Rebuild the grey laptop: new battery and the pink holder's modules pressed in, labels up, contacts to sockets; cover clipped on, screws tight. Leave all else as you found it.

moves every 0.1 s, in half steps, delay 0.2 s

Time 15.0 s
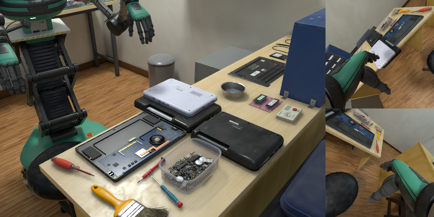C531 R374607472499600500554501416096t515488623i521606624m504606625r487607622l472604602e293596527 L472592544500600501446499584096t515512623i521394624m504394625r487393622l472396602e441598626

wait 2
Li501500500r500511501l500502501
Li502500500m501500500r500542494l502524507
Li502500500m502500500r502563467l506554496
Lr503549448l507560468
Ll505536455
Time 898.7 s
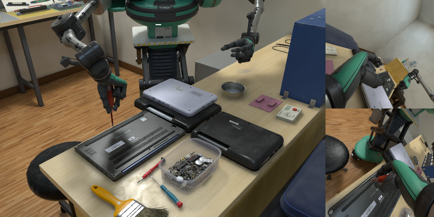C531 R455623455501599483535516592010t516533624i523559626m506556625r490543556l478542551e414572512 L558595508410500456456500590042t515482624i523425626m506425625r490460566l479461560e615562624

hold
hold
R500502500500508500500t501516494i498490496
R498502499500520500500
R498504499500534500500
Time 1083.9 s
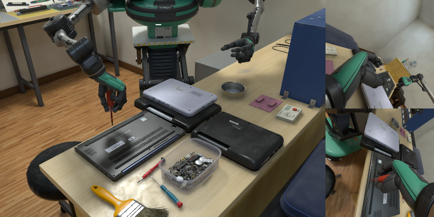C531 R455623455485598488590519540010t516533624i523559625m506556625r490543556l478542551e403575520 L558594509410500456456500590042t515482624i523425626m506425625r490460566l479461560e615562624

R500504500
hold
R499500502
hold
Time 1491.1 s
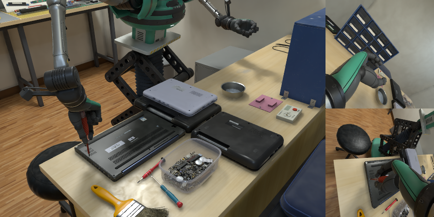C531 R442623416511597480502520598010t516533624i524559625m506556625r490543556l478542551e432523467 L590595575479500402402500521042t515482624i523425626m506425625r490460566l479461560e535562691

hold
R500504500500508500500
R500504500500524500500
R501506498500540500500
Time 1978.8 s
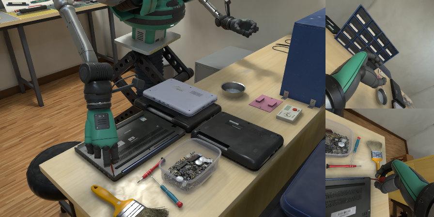C531 R462624394487598518521521404010t516533624i525558625m506556624r490544556l478542550e428524470 L590594575479500402402500521042t515482624i523425626m506425625r490460566l479461560e535562691

R499506502502560501500
R499506502502546501500i497491497m500495498
hold
R500504500500506500500
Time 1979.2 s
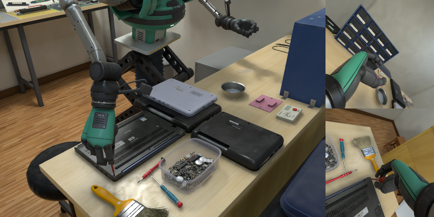C531 R462624395496598521482520404010t516533624i525558625m506556624r490544556l478542550e430523468 L590595575479500402402500521042t515482624i523425626m506425625r490460566l479461560e535562691

hold
hold
R499506502502508501500
R499506502502524501500
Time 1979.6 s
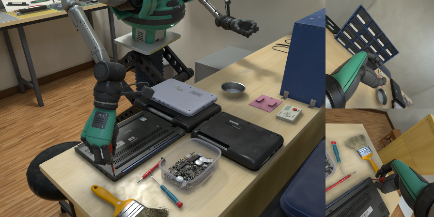C531 R462624395498598522472520406010t516533624i523559625m506556625r490544556l478542550e431524467 L590595575479500402402500521042t515482624i523425626m506425625r490460566l479461560e535562691

R499506502502540501500
R499506502500554500500
R499504502500560500500
R499504502502560501500
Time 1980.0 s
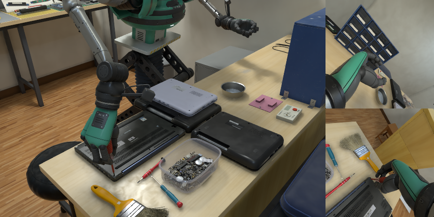C531 R462624395501598522458520412010t516533624i523559625m506556625r490544556l478542550e432525466 L590595575479500402402500521042t515482624i523425626m506425625r490460566l479461560e535562691

R499506502502546501500
hold
R499504502500506500500
hold
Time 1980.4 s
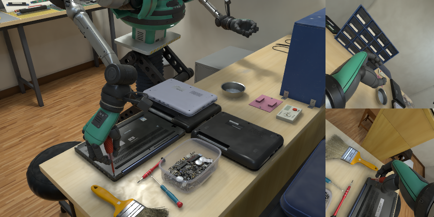C531 R462624396509598520427520435010t516532624i523558625m506556625r490544556l478542550e433530464 L590595575479500402402500521042t515482624i523425626m506425625r490460566l479461560e535562691

hold
R500506500503508500500
R500506500503524500500
R499506502500540500500
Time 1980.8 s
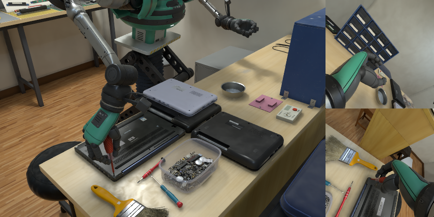C531 R462624396510598519425520437010t516532624i523558625m506556625r490544556l478542550e433531464 L590595575479500402402500521042t515482624i523425626m506425625r490460566l479461560e535562691

R499506502500554500500
R499504502502560501500
R500504503502560501500
R499506502502546501500
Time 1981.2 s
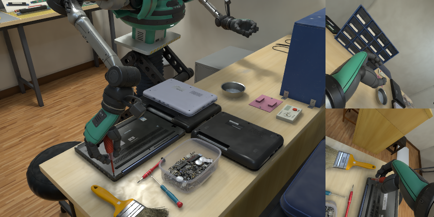C531 R462624396515598516411520459010t516532624i523558625m506556625r490544556l478542550e433536463 L590595575479500402402500521042t515482624i523425626m506425625r490460566l479461560e535562691

hold
R499506502500506500500
hold
hold
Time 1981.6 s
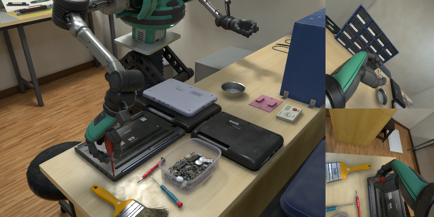C531 R462624396519598511403520488010t516532624i523558625m506556625r490544556l478542550e434544462 L590595575479500402402500521042t515482624i523425626m506425625r490460566l479461560e535562691

R500506500502512501500t500519493i498490496
R500508500502524501500t501521492i498489496m500494497
R500508500500528500500
R500510500500526500500
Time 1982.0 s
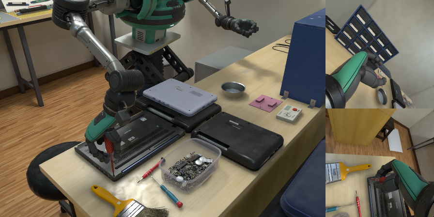C531 R462624396519598510402520492010t516532624i523558625m506556625r490544556l478542550e434545461 L590595575479500402402500521042t515482624i523425626m506425625r490460566l479461560e535562691

R500510500500518500500
hold
hold
R501508498501510498500
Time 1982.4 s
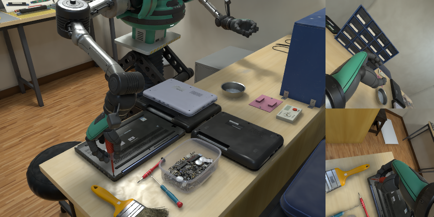C531 R462624396521598506402520509010t515533624i524558625m506556624r490544556l478542550e435551461 L590595575479500402402500521042t515482624i523425626m506425625r490460566l479461560e535562691

R501508498503522500500
R501506498502528501500
R501506498500528500500
R500506500500518500500
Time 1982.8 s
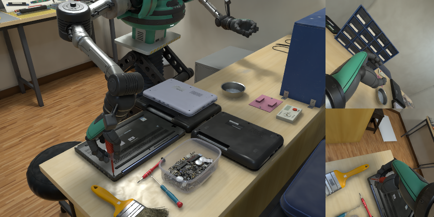C531 R463625396521598505404520517010t515533624i524558625m506556624r490544556l478542550e436554461 L590595575479500402402500521042t515482624i523425626m506425625r490460566l479461560e535562691

R500506500
hold
hold
R501506498500512500500
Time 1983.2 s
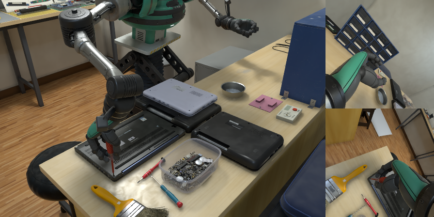C531 R463625396522598502407520529010t515533624i524558625m506556624r490544556l478542550e437557461 L590595575479500402402500521042t515482624i523425626m506425625r490460566l479461560e535562691

R501506498500522500500
R502506501500528500500
R502506501500528500500
R500506500500518500500
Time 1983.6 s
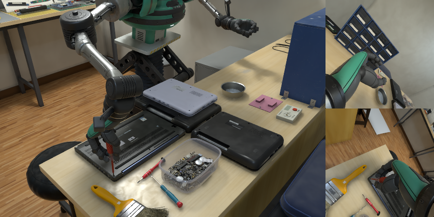C531 R463625396522598501409520537010t515533624i524558625m506556624r490544556l478542550e438559461 L590595575479500402402500521042t515482624i523425626m506425625r490460566l479461560e535562691

hold
hold
R501506498500512500500
R503506500500522500500
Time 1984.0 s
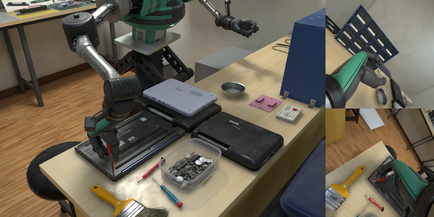C531 R463625396522598497415520548010t515533624i524558625m506556624r490544556l478542550e439561460 L590595575479500402402500521042t515482624i523425626m506425625r490460566l479461560e535562691

R502506501500528500500
R502506501501526498500
R500506500503518500500
hold
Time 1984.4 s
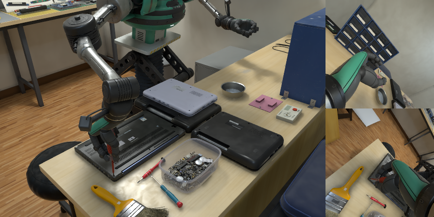C531 R463625396521598494422520559010t515533624i524558625m506556624r490544556l478542550e440562460 L590595575479500402402500521042t515482624i523425626m506425625r490460566l479461560e535562691

hold
hold
R500506500500512500500
R502506501500522500500
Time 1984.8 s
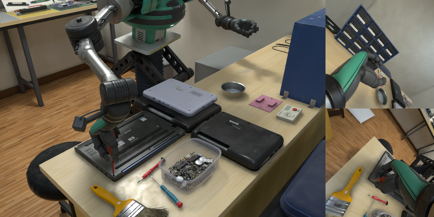C531 R463625396520598494427520565010t515533624i524558625m506556624r490544556l478542550e442563460 L590595575479500402402500521042t515482624i523425626m506425625r490460566l479461560e535562691

R502506501500528500500
R500506500500526500500
R500506500501518498500
hold
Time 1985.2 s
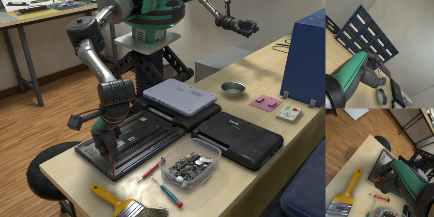C531 R463625396519598490436520574010t515533624i524558625m506556624r490544556l478542550e443564460 L590595575479500402402500521042t515482624i523425626m506425625r490460566l479461560e535562691

hold
R501506498502512501500
R503506500502522501500
R502506501500528500500
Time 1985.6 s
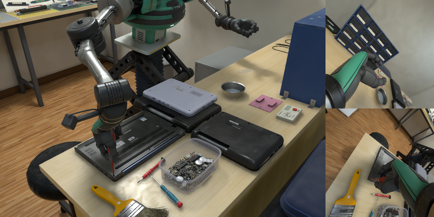C531 R463625396519598489442520579010t515533624i524558625m506556624r490544556l478542550e443564460 L590595575479500402402500521042t515482624i523425626m506425625r490460566l479461560e535562691

R500506500500526500500e500496500
R500506500500518500500
hold
hold
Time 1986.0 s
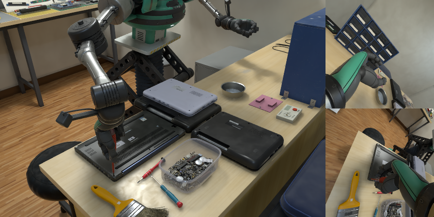C531 R464625396516598486456520588010t515533624i524558625m506556624r490544556l478542550e444564459 L590595575479500402402500521042t515482624i523425626m506425625r490460566l479461560e535562691

R498506499501512498500
R498506499501522498500
R500506500502528501500
R500506500502526501500
